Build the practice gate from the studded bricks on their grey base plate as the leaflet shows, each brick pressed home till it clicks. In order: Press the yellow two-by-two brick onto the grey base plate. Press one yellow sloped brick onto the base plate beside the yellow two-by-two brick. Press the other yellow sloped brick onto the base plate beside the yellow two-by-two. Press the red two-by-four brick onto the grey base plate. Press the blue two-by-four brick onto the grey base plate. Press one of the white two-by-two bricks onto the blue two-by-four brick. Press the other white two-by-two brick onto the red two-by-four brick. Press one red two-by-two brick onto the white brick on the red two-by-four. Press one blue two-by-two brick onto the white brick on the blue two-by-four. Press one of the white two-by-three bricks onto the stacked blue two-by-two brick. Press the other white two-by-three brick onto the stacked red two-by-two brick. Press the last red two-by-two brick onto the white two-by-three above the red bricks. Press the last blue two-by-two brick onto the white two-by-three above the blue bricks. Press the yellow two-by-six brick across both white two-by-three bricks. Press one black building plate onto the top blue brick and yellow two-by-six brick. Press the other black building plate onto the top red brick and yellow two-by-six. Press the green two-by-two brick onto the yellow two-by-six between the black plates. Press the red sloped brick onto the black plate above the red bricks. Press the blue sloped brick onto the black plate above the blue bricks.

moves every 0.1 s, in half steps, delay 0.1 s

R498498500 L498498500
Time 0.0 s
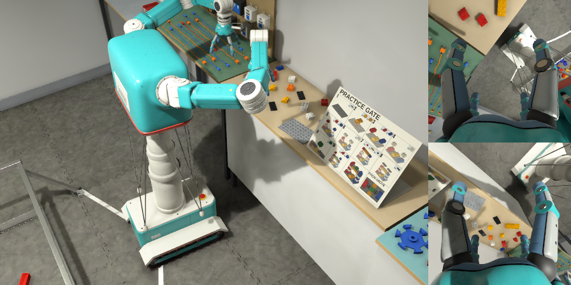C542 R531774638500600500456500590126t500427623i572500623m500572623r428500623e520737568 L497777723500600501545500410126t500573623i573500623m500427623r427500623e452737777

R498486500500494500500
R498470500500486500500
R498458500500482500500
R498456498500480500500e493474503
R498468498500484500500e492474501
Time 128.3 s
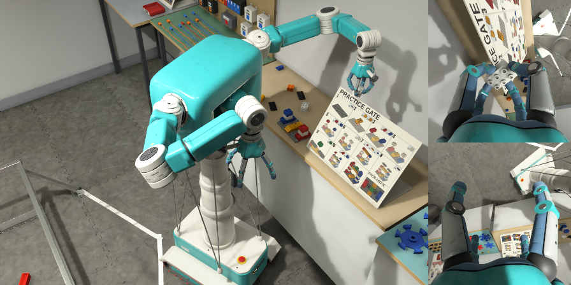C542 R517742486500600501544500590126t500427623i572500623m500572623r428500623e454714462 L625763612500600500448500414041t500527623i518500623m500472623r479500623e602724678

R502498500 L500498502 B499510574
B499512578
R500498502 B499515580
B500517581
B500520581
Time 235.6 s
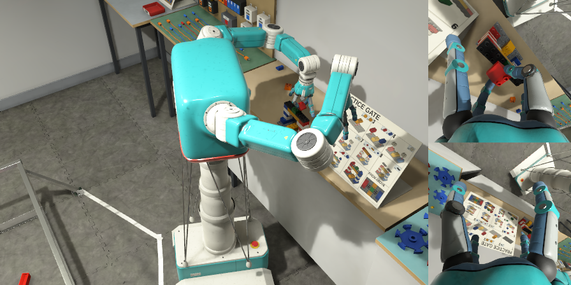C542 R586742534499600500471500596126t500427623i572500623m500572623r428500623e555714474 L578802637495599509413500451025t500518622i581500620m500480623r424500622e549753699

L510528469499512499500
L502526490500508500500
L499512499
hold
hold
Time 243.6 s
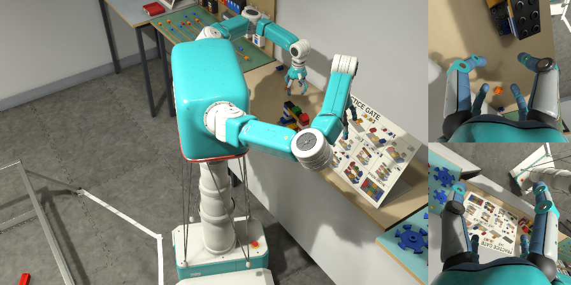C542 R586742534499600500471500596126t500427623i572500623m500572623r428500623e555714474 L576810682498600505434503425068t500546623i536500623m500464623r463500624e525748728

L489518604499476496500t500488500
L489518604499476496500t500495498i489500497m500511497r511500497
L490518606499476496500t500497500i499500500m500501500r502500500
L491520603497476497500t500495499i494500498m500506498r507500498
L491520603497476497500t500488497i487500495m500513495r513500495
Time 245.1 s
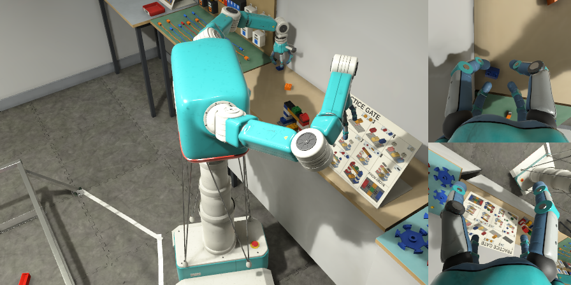C542 R586742534499600500471500596126t500427623i572500623m500572623r428500623e555714474 L570828765506600500496500400047t500531623i530500623m500470623r470500623e503751738

L496516514
hold
hold
hold
L502506509
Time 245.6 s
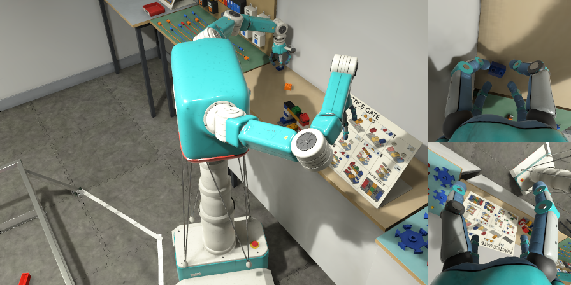C542 R586742534499600500471500596126t500427623i572500623m500572623r428500623e555714474 L569832769507600501501501400047t500531623i530500623m500470623r470500623e505754736

L503518516
L504526510
L500526503
L499514499
L497504500
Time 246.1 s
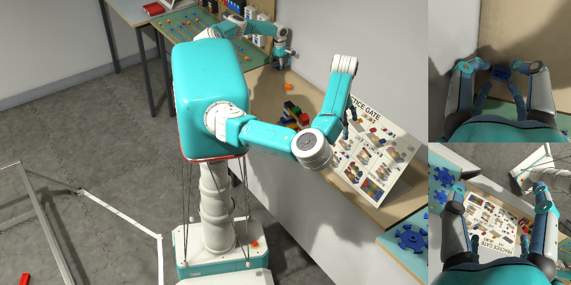C542 R586742534499600500471500596126t500427623i572500623m500572623r428500623e555714474 L570838772507600501501501400047t500531623i530500623m500470623r470500623e510758734

hold
hold
L500496500i491500500r509500500
Li493500501r507500501
Li485500494r515500494
Li485500494r515500494
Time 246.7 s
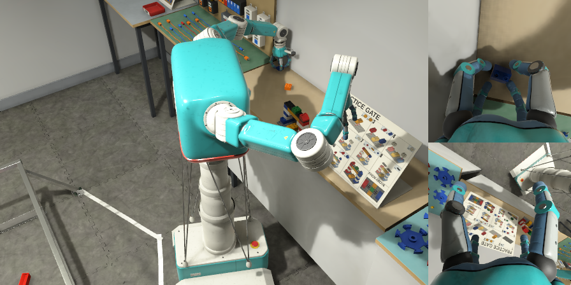C542 R586742534499600500471500596126t500427623i572500623m500572623r428500623e555714474 L570838772507600501501501400048t500531623i526500623m500470623r474500624e510758733

Li485500493r515500493
Li486500493r515500493
Li486500493
hold
hold
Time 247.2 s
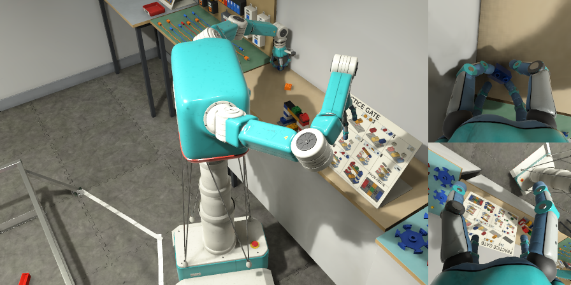C542 R586742534499600500471500596126t500427623i572500623m500572623r428500623e555714474 L570838772507600501501501400048t500531623i520500621m500470623r480500621e510758733

L497480497
L499464490
L499456466499498499500
L497456438499496499500
L494460413500494500500
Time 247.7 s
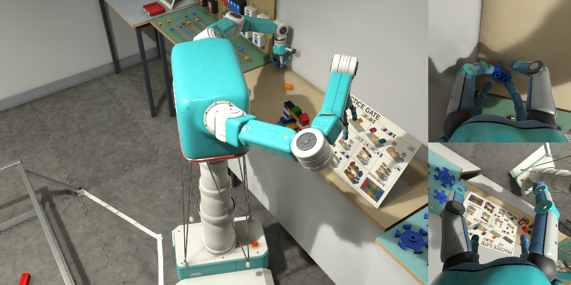C542 R586742534499600500471500596126t500427623i572500623m500572623r428500623e555714474 L570832768507600501502501400048t500531623i520500621m500470623r480500621e506754736

L495466399499494501500
L497470392499494501500
L498472394
L498472394499496499500
L498470394499494499500
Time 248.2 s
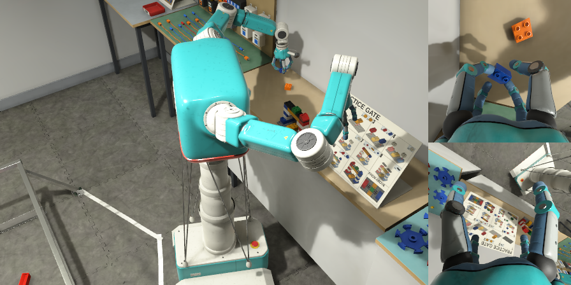C542 R586742534499600500471500596126t500427623i572500623m500572623r428500623e555714474 L569824742507600502507501400048t500531623i520500621m500470623r480500621e498745740

L498470394499494501500
L497470395499494501500
L495470394499494501500
L495472394500494500500
L498472394500494500500
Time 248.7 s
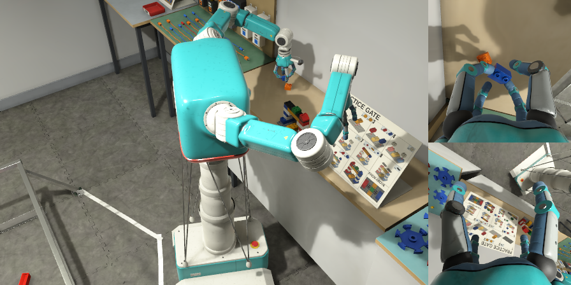C542 R586742534499600500471500596126t500427623i572500623m500572623r428500623e555714474 L569816713507600502512501401048t500531623i520500621m500470623r480500621e501743740

L497472395499494501500
L497470395499494501500e553510479
L497470395e559512473
L497472395500496500500
L497474395500494500500
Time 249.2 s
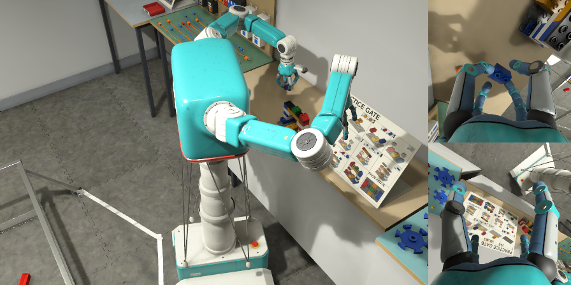C542 R586742534499600500471500596126t500427623i572500623m500572623r428500623e555714474 L568809684507600502517501401048t500531623i520500621m500470623r480500621e514747734

L496480404500494500500
L497490416499496501500
L497506440
L497518467499498499500
L498514489
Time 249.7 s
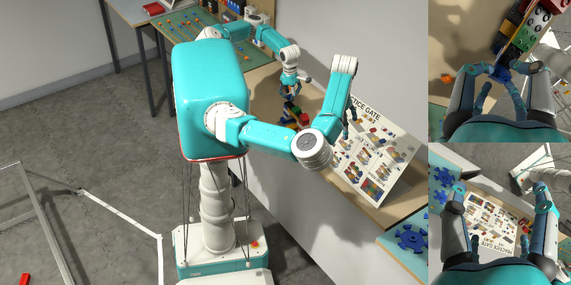C542 R586742534499600500471500596126t500427623i572500623m500572623r428500623e555714474 L568806661506600502521501402048t500531623i520500621m500470623r480500621e530753723

L497504497
hold
hold
L500502500498494504500
L501508501498490507500
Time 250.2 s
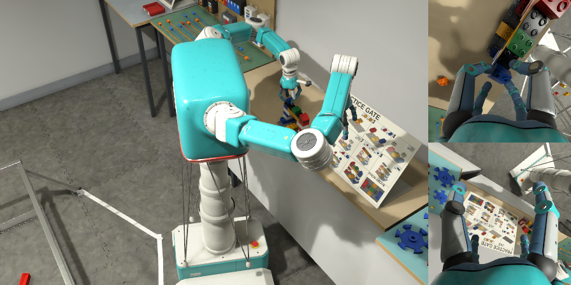C542 R586742534499600500471500596126t500427623i572500623m500572623r428500623e555714474 L568808659507600502522500402048t500531623i520500621m500470623r480500621e530755722

L500508500500492506500
L496506501
L494504503
L494502503
L497504500
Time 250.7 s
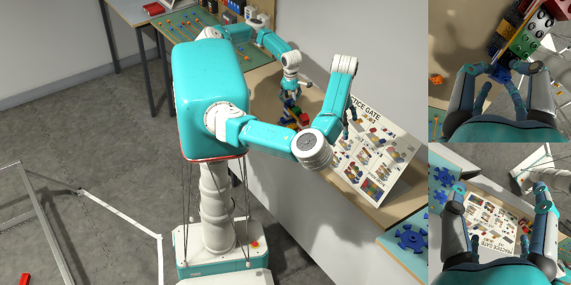C542 R586742534499600500471500596126t500427623i572500623m500572623r428500623e555714474 L568811659503600501527501404048t500531623i520500621m500470623r480500621e530756721

L500508500
L500508500499500501500
L499508501
L499508501
hold
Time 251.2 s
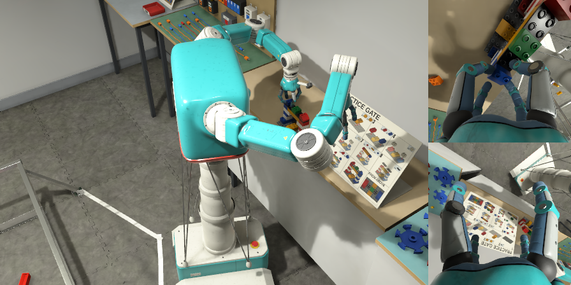C542 R585742534499600500471500596126t500427623i572500623m500572623r428500623e555714474 L568812659503600501527500404048t500531623i520500620m500470623r480500621e530757721

hold
L499502501500500500500
L500498500
hold
hold
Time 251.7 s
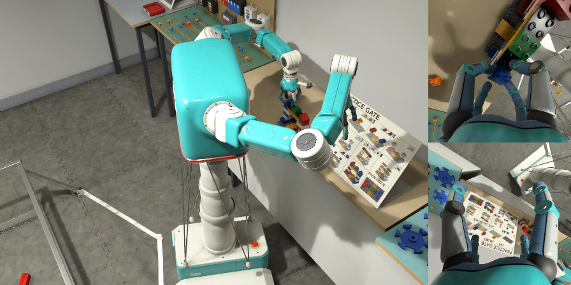C542 R585742534499600500471500596126t500427623i572500623m500572623r428500623e555714474 L568811659503600501527500404048t500531623i520500620m500470623r480500621e530757721

hold
Li507500499r492500499
Li507500498r493500498
Lr493500498
Li509500500r490500500
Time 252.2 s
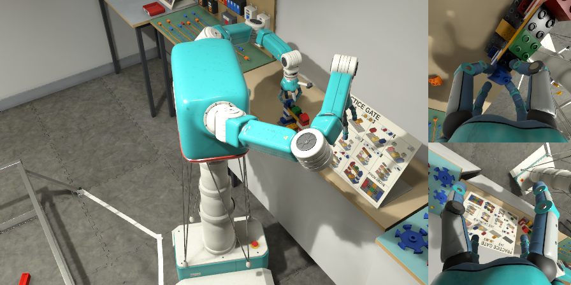C542 R586742534499600500471500596126t500427623i572500623m500572623r428500623e555714474 L568812659503600501527500404048t500531623i523500619m500470623r476500620e530757721

Li511500503r490500503
Li507500503r494500503
Li503500503r497500503
Li501500503
Li501500502
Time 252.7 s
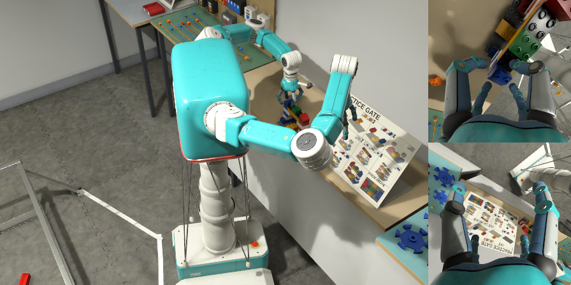C542 R586742534499600500471500596126t500427623i572500623m500572623r428500623e555714474 L568812659503600501527500404048t500531623i534500621m500470623r465500622e530757721

hold
hold
L499484499
L497470500
L497462500
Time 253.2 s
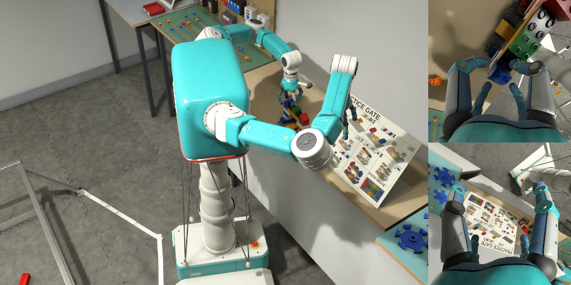C542 R586742534499600500471500596126t500427623i572500623m500572623r428500623e555714474 L568811659503600501527500404048t500531623i535500623m500470623r465500623e530756721

L500466500
L500478500
hold
hold
hold
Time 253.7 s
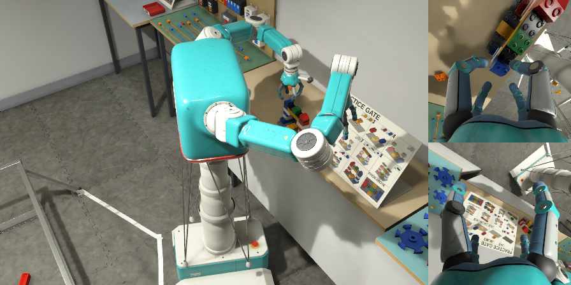C542 R586742534499600500471500596126t500427623i572500623m500572623r428500623e555714474 L568804659503600501527500404048t500531623i535500623m500470623r465500623e531753722

Li493500502r507500502
hold
Li493500502r507500502
Li492500501r507500501
Li491500500r508500500
Li490500499r509500500
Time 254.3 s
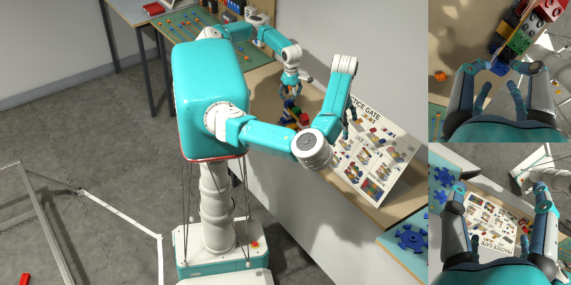C542 R586742534499600500471500596126t500427623i572500623m500572623r428500623e555714474 L568804659503600501527500404048t500531623i528500626m500470623r472500625e531753722

Li489500498r510500499
Li489500498r511500498
Li489500497r512500497
Li489500497r512500497
Li490500496r511500496
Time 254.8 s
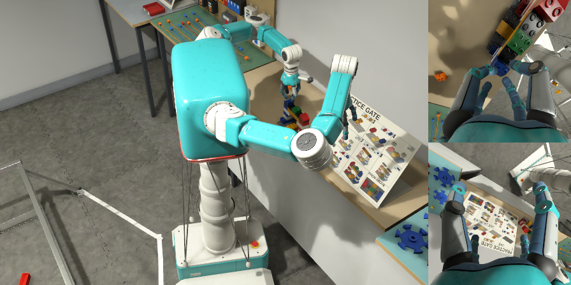C542 R586742534499600500471500596126t500427623i572500623m500572623r428500623e555714474 L568804659503600501527500404048t500531623i512500623m500470623r487500624e531753722

hold
L499498501
L495506507500500503500
L494514511498500504500
L495516510498500504500
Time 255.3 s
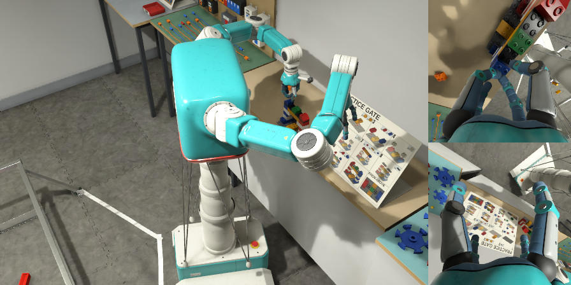C542 R586742534499600500471500596126t500427623i572500623m500572623r428500623e555714474 L568805660502600501527500404047t500531623i505500621m500470623r494500621e531753722

L498516504
L499514499
L499512499i497500499
L499514499i495500498r506500497
L499518499i493500498r508500497
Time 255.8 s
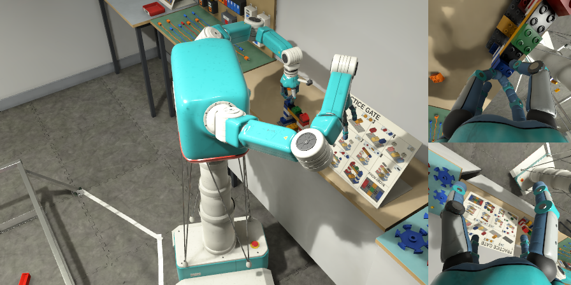C542 R585742534499600500471500596126t500427623i572500623m500572623r428500623e555714474 L567809661500600500527500404047t500531623i505500620m500470623r495500621e529755723

L497518497i492500498r510500496
hold
Li492500497
Li491500495r506500497
L499508499i493500496r504500498
L499498499t500499500i498500499r500500499
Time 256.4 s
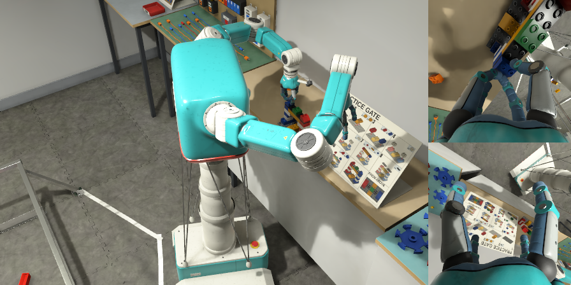C542 R585742534499600500471500596126t500427623i572500623m500572623r428500623e555714474 L567810661501600500527500404049t500532623i503500621m500470623r495500622e529756723

L497482500500500500500t500501500i502500500m500499500r498500500
L499464501t500502500i504500500m500497500r498500500
L497450497t500506500i511500500m500494500r491500500
L493436480t500513500i528500502m500486500r474500501
L486428461t500520500i539500502m500479500r463500501
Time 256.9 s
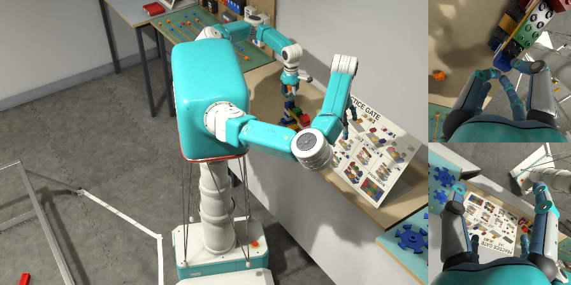C542 R585742534499600500471500596126t500427623i572500623m500572623r428500623e555714474 L567804661501600500527500404054t500534623i507500621m500467623r491500622e530753723

L480426445t500515499i533500501m500484500r469500500
L476436441t500506500m500493500r480500500
L480456448t500498500m500501500r492500500
L485478462t500495500i503500500m500504500r497500500e525482474
L491492481e512484489
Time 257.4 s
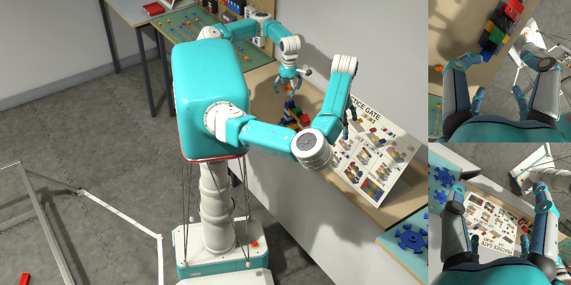C542 R586742534499600500471500596126t500427623i572500623m500572623r428500623e555714474 L563787648501600500527500404088t500551623i546500623m500450623r454500623e540746715

Lt500497500
hold
hold
hold
hold
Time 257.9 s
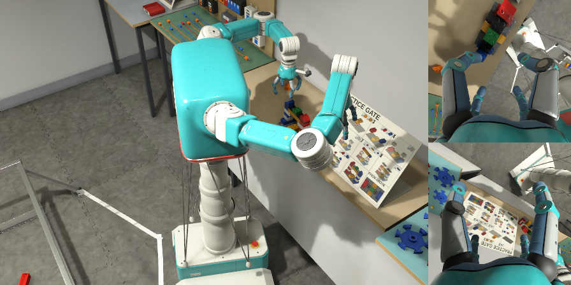C542 R586742534499600500471500596126t500427623i572500623m500572623r428500623e555714474 L562787645500600500527500404080t500547623i547500623m500453623r454500623e541744714

hold
hold
hold
hold
hold
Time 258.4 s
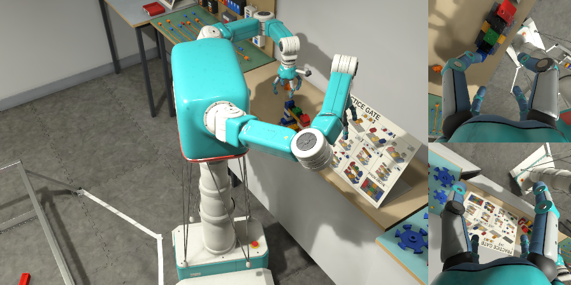C542 R586742534499600500471500596126t500427623i572500623m500572623r428500623e555714474 L562787645500600500527500404080t500547623i547500623m500453623r454500623e541744714

done
